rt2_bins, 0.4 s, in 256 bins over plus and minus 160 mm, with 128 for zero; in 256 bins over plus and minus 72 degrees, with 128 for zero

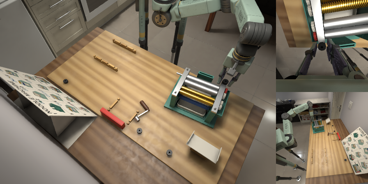R 685 288 158, 0 0 -100, -51 -86 0, 30. Base. Camera 1196 -11 795, -54 -9 -83, -12 99 -3

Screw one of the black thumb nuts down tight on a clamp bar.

0 128 128 128 128 128 220 191 128 128 128
